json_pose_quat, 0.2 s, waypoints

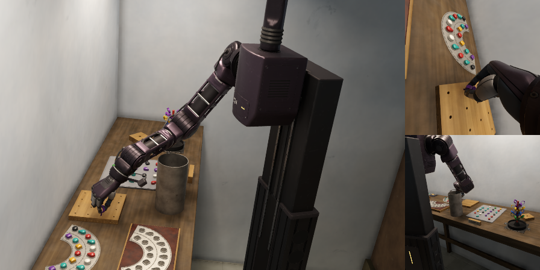R 529 -59 894, 8 -19 -98, 90 43 0, 0, tips 13 29 104, 14 46 106, 5 37 62, -8 34 56, -18 33 50. Base. Camera 683 1199 1740, -32 -86 -41, -95 31 10
{"arm": {"position": [0.529, -0.059, 0.894], "rotation": [0.087, 0.531, 0.841, -0.058], "gripper": 0.000, "thumb": [0.013, 0.029, 0.104], "index": [0.014, 0.046, 0.106], "middle": [0.005, 0.037, 0.062], "ring": [-0.008, 0.034, 0.056], "little": [-0.018, 0.033, 0.050]}, "base": [0.000, 0.000, 0.000]}

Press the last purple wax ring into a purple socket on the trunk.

{"arm": {"position": [0.529, -0.058, 0.894], "thumb": [0.013, 0.032, 0.104], "index": [0.014, 0.042, 0.105], "ring": [-0.009, 0.034, 0.055]}}
